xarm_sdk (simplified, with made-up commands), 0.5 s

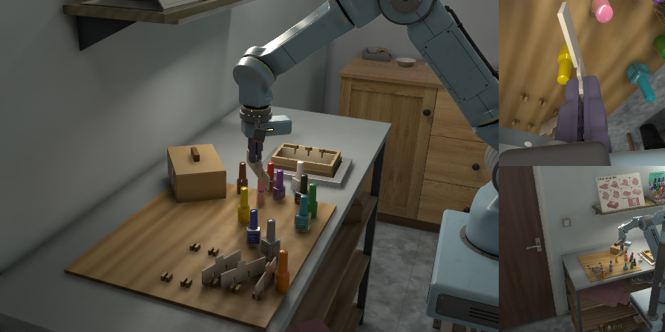R 592 73 150, 0 0 -100, -78 -62 0, 2. Base. Camera 186 1133 634, 34 -85 -41, -93 -37 2
arm.set_servo_cartesian([592.0, 72.5, 150.0, -179.9, 0.1, -51.6])
arm.set_gripper_position(25)
base.move(0.0, 0.0, 0.0)

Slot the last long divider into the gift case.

arm.set_servo_cartesian([585.0, -58.0, 148.8, -180.1, 0.1, -21.9])
arm.set_gripper_position(0)
